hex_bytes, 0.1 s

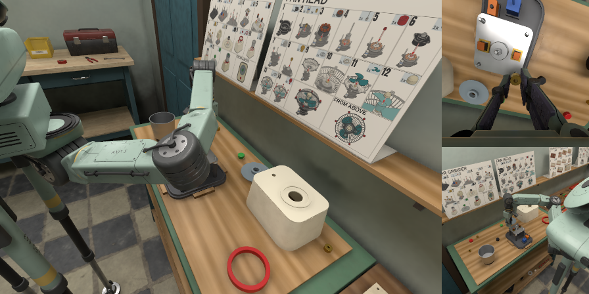R -45 458 700, 0 100 0, -69 0 73, 19. Base. Camera 615, 2 58 81, 100 -3 0

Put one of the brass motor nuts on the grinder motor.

7FF80182C800800800E7B800800800
